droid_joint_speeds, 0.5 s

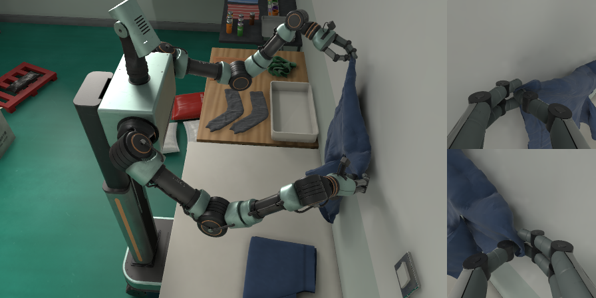R joints 48 15 85 48 -72 42, 758 -222 514, 78 50 -38, 62 -71 34, 0, tips 0 -8 146, 12 3 147, -12 4 148. L joints 64 12 82 44 -80 54, 756 195 666, 80 -52 -30, -60 -75 -28, 0, tips 0 -2 144, 12 -7 149, -12 -8 142. Torso joints 832. Base. Camera 374 -868 1336, -4 67 -74, 100 7 1

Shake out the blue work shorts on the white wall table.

[-0.21, 0.00, 0.00, 0.05, 0.17, -0.12, 1.00, 0.000, 0.000, 0.000, 0.000, 0.000, 0.000, 0.000, 0.000, 0.000, -0.30, 0.05, 0.18, 0.06, 0.12, -0.04, 1.00, 0.000, 0.000, 0.000, 0.000, 0.000, 0.000, 0.000, 0.000, 0.000, 0.000, 0.000, 0.000, 0.000]
